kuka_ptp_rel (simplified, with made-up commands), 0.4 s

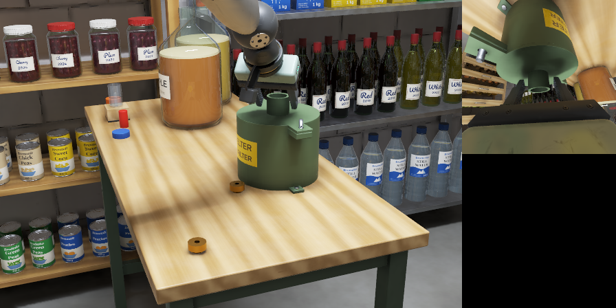R joints 23 53 40 90 9 19 -63, 706 146 160, 41 52 -75, -79 62 1, 60. Torso joints 492. Camera 271 -858 462, 30 89 -35, 94 -33 -2

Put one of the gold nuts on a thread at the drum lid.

PTP_REL {A1 5.93, A2 -10.13, A3 0.86, A4 17.49, A5 3.88, A6 -10.53, A7 4.65}
